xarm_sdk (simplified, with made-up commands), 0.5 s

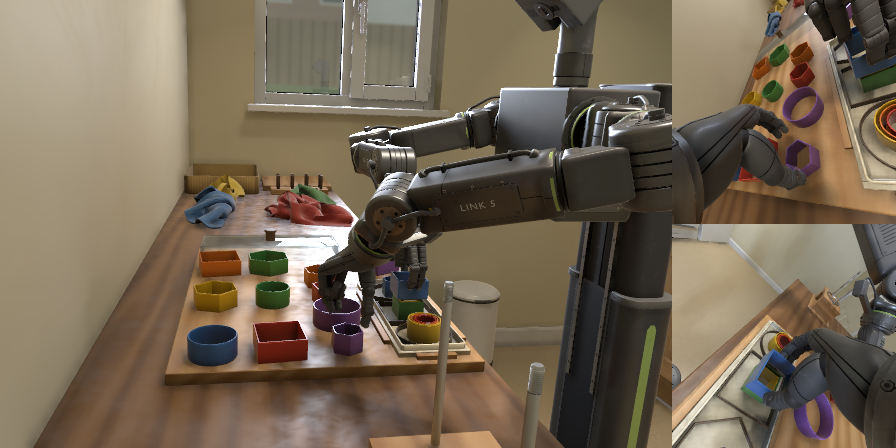R 378 130 91, -1 0 -100, 0 100 0, 48, tips 13 8 105, 20 68 106, 5 68 105, -8 35 47, -18 35 43. L 502 244 77, 0 -1 -100, -50 87 0, 57, tips 12 -5 105, 20 -74 106, 6 -74 105, -8 -34 55, -18 -33 50. Base. Camera 653 1009 388, -16 -96 -22, -99 15 4
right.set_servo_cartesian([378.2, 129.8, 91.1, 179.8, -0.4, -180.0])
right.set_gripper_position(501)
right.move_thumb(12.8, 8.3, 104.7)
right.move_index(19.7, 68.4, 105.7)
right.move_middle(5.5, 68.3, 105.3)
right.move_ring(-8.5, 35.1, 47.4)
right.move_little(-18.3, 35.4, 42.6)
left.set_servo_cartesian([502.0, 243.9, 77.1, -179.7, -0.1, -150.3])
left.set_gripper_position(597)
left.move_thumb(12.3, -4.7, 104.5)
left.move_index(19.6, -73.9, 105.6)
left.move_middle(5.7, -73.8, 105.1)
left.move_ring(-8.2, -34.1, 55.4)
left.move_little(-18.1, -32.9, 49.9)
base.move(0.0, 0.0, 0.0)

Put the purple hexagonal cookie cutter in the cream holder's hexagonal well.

right.set_servo_cartesian([378.6, 131.1, 65.7, 179.8, 0.1, -179.5])
right.set_gripper_position(347)
right.move_thumb(13.6, 20.9, 103.8)
right.move_index(19.9, 61.8, 105.4)
right.move_middle(5.3, 61.7, 104.2)
right.move_ring(-8.6, 35.3, 47.4)
right.move_little(-18.0, 35.4, 42.5)
left.set_servo_cartesian([503.4, 243.7, 47.8, -180.1, 0.0, -149.8])
left.set_gripper_position(344)
left.move_thumb(12.3, -17.7, 104.5)
left.move_index(19.6, -61.6, 105.6)
left.move_middle(5.7, -60.6, 105.2)
left.move_ring(-8.3, -34.2, 54.9)
left.move_little(-17.7, -32.9, 49.1)
base.move(-0.1, -0.2, 0.0)
